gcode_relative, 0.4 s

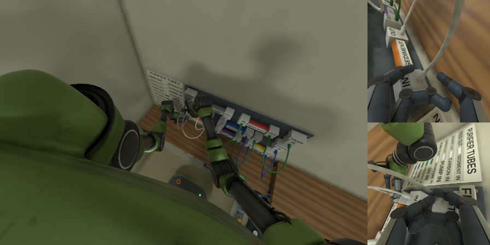R 559 265 1114, 49 65 -58, 53 31 79, 0, tips 0 4 139, 12 17 145, -12 -21 98. L 565 288 883, 38 -67 -65, -46 47 -75, 14, tips 0 24 146, 12 -36 147, -12 22 98. Base. Camera 90 34 1795, 43 24 -87, 49 -87 0

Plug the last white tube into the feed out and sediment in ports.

T1 G91 G1 X2.5 Y-0.6 Z-1.7
T1 M100 (thumb) 0.0 0.9 -0.6
T2 G91 G1 X0.0 Y0.0 Z0.0 A0.0 B0.0 C0.0 S14.6
